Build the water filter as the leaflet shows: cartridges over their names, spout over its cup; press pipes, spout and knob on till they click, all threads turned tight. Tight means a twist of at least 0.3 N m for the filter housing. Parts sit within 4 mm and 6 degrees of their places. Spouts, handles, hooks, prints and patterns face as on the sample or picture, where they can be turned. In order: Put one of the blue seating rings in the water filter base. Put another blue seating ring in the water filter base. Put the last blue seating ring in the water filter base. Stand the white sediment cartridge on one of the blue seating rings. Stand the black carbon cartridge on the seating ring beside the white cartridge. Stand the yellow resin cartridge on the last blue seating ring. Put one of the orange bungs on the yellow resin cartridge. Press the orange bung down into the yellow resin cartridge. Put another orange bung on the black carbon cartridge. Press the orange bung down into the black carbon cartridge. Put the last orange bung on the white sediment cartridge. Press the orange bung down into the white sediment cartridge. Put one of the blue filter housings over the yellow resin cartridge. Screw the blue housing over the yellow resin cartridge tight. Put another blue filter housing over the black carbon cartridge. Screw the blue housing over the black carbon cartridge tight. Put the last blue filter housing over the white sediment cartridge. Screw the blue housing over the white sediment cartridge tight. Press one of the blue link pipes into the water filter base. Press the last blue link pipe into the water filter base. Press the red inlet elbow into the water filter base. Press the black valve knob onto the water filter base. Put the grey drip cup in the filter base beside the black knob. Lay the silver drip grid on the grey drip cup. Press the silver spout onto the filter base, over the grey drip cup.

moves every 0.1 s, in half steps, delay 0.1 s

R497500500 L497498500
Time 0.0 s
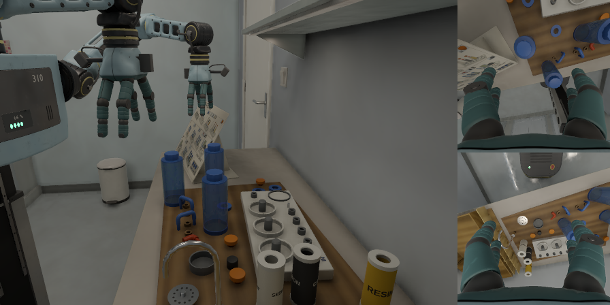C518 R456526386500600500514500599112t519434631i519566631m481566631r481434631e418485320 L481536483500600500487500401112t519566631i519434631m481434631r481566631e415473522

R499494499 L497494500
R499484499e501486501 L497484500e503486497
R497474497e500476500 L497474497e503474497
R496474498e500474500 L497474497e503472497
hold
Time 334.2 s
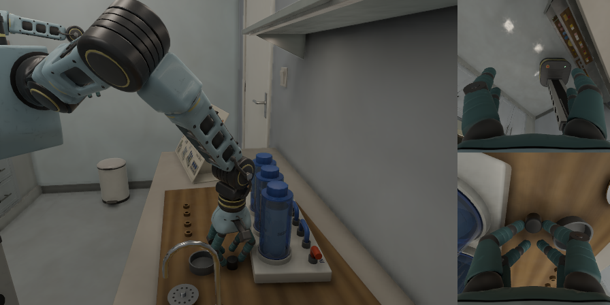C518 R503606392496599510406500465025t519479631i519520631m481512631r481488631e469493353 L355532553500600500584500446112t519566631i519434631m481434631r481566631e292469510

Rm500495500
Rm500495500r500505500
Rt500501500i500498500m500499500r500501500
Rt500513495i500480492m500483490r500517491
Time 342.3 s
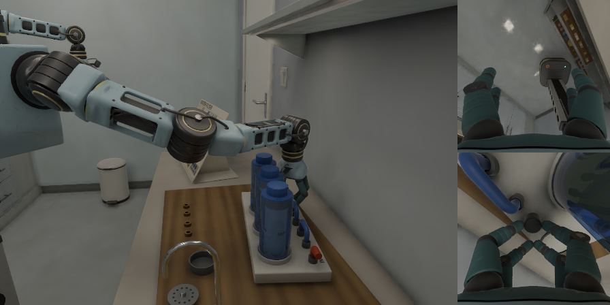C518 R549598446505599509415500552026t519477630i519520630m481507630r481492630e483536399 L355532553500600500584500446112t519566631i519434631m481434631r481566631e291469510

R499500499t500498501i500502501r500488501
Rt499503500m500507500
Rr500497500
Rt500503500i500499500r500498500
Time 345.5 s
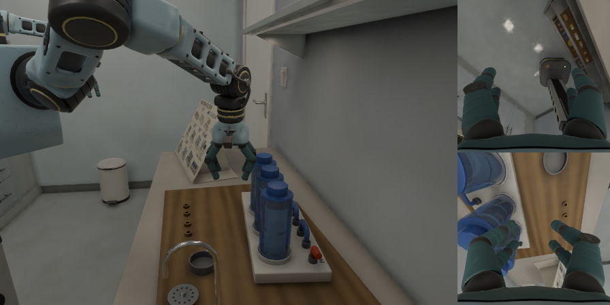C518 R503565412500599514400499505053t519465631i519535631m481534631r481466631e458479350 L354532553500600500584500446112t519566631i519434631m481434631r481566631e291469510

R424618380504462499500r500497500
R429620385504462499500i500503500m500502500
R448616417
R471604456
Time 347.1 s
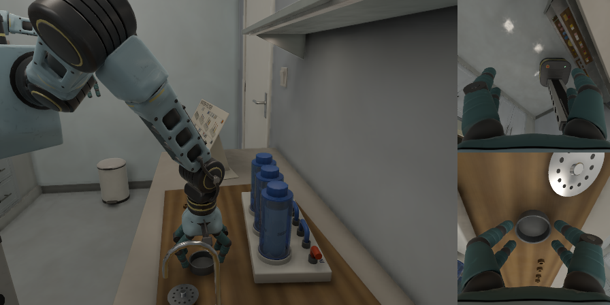C518 R488604388495598517402499478061t519461631i519539631m481538631r481461631e460487347 L355532553500600500584500446112t519566631i519434631m481434631r481566631e292469510

hold
Rt500501500i500499500m500498500r500501500
Rt500512500i500488500m500488500r500512500
hold
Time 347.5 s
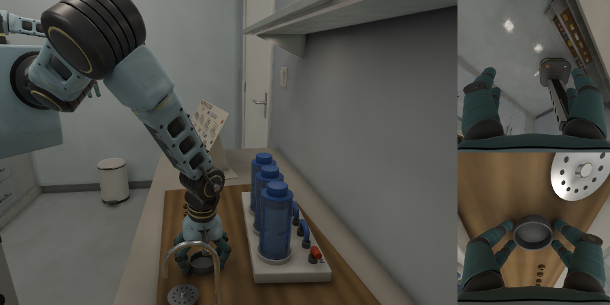C518 R488607388496599517402499478061t519461631i519539631m481538631r481461631e462489348 L355532553500600500584500446112t519566631i519434631m481434631r481566631e292469510

Rt500504500i500496500m500497500r500503500
Rt500501499i500496499m500494499r500504499
Rt500506499i500489498m500487498r500510498
Rt500510498i500485497m500482497r500516497
Rr500515497
Rm500484497
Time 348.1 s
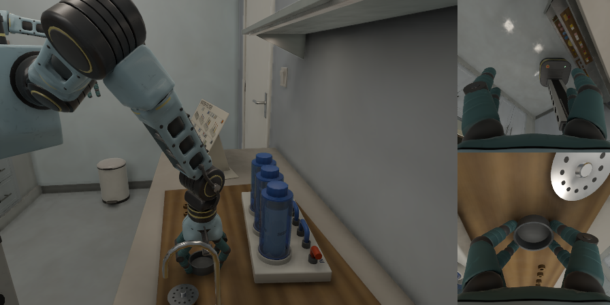C518 R488607388496599517402499478047t519468631i519531631m481532631r481468631e462489348 L355532553500600500584500446112t519566631i519434631m481434631r481566631e292469510

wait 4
R499500499
hold
R500500500
hold
hold
hold
R501478516500508500500
R504462540500516500500
R511460585500534500500
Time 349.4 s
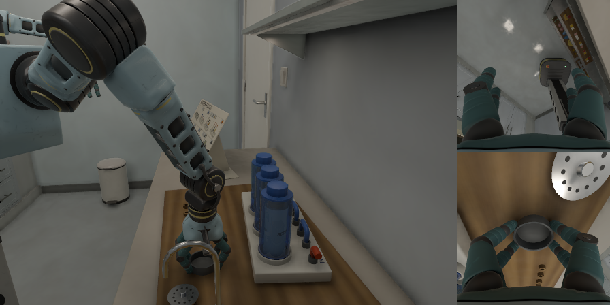C518 R488607388496599517402499479047t519468631i519531631m481532631r481468631e462489348 L355532553500600500584500446112t519566631i519434631m481434631r481566631e292469510

R515472628500548500500
R518478652501558499500
R521478658501560499500
R524474658501560499500
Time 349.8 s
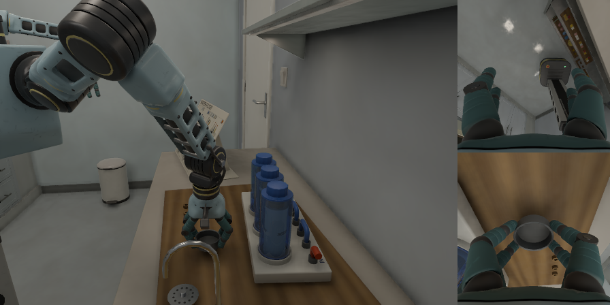C518 R491601405499599516400499501047t519468631i519531631m481532631r481468631e466490351 L354532553500600500584500446112t519566631i519434631m481434631r481566631e292469510

R525474657501558499500
R531474657501558499500
R538474656501558499500
R548474655501558499500
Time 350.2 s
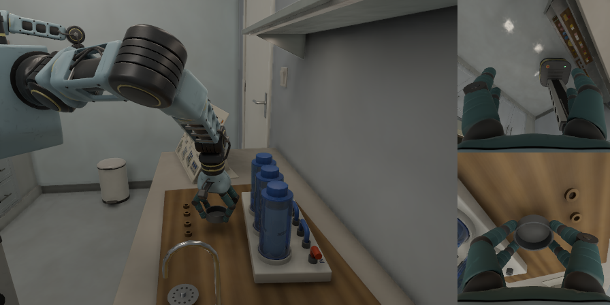C518 R495598430505599516405499532047t519468631i519531631m481532631r481468631e476503359 L355532553500600500584500446112t519566631i519434631m481434631r481566631e292469510

R559476649501558499500
R577476642501556499500
R596480630500556497500e528574630
R619486605500558497500
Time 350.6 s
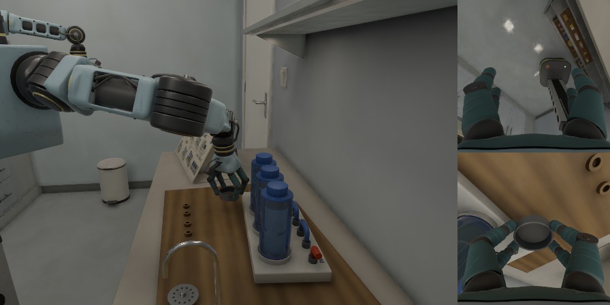C518 R505594454509599513420500560047t519468631i519531631m481532631r481468631e484519375 L355532553500600500584500446112t519566631i519434631m481434631r481566631e291469510

R641494576500560497500
R660492523500566497500
R664490477500568497500
R632506448500558497500
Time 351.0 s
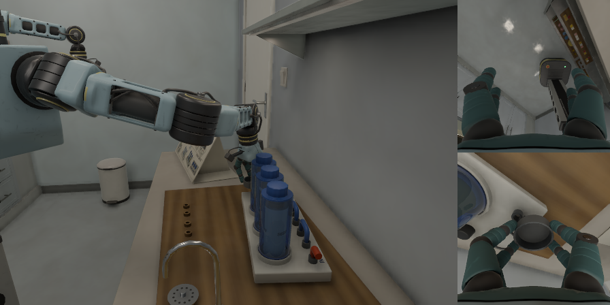C518 R526593468513599509443500582047t519468631i519531631m481532631r481468631e486527394 L354532553500600500584500446112t519566631i519434631m481434631r481566631e291469510

R587526444502542496500
R544530459
R521520475
hold
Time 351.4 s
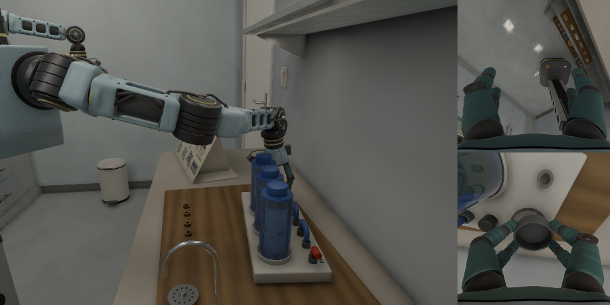C518 R543595461515599505467500594047t519468631i519531631m481532631r481468631e486528400 L355532553500600500584500446112t519566631i519434631m481434631r481566631e291469510

hold
hold
hold
hold
R496504498500500503500
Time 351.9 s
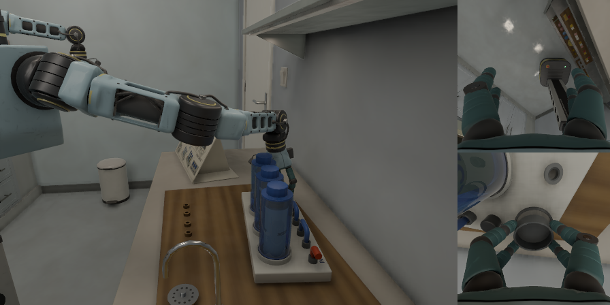C518 R544596460517598505468500595047t519468631i519531631m481532631r481468631e486528400 L355532553500600500584500446112t519566631i519434631m481434631r481566631e291469510

R494512497
R494516497
R496518498500500503500
R496512498
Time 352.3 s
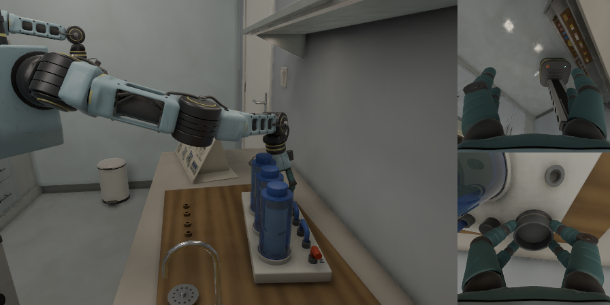C518 R544598460515599505468500595047t519468631i519531631m481532631r481468631e486529400 L355532553500600500584500446112t519566631i519434631m481434631r481566631e291469510

hold
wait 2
Rt499507499i501491498m501488497r501511498
Rt500502500i500497500m500496500r500504500
Rt500499500i500501500m500501500r500499500
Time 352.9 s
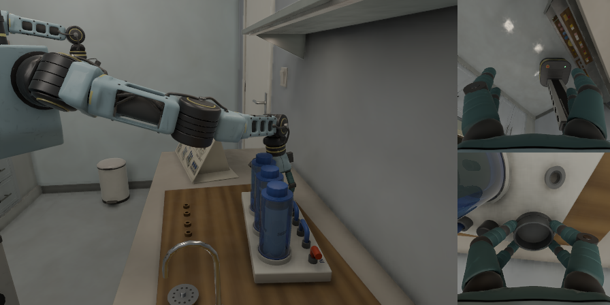C518 R543599460514599505468499595047t519468631i519531631m481532631r481468631e485530401 L354532553500600500584500446112t519566631i519434631m481434631r481566631e291469510

Rt500497500i500503500m500503500r500497500
Rt500496500i500504500m500504500r500496500
hold
Ri500503500
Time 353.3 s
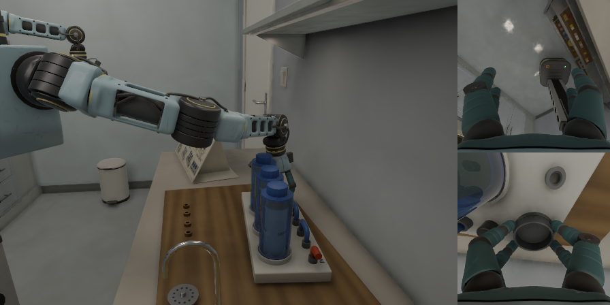C518 R543599460514599505468500595053t519465631i519534631m481535631r481465631e485530401 L354532553500600500584500446112t519566631i519434631m481434631r481566631e291469510

Ri500503500
hold
Ri500502500
Ri500501500
hold
R499498499i500499500
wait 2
R499460499
R499418496t500501500i500499500m500499500
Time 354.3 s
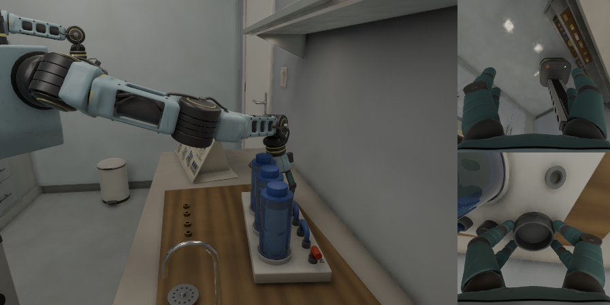C518 R543599460514599505468500595057t519463631i519536631m481536631r481464631e485530401 L355532553500600500584500446112t519566631i519434631m481434631r481566631e291469510

R499370490500502500500
R498342480t499501500i500499500r500501500
R499328460500504503500t499504500i500493500m500493500r500507500
R497328435498504504500t499503500i500497500m500497500r500503500
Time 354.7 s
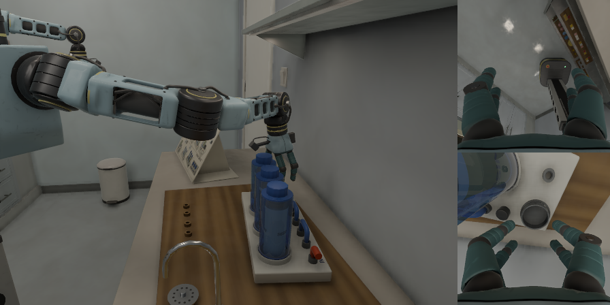C518 R544580458515599505469500595055t519464631i519536631m481536631r481464631e487524397 L355532553500600500584500446112t519566631i519434631m481434631r481566631e291469510

R481342403498506507500t500504500i500494500m500494500r500506500e499438419
R462364377498508507500i500498500m500498500r500502500
R430402357498510507500t500503500i500494499m500494499r500506499
R405440348498510507500t500503500i500498500m500498500r500502500
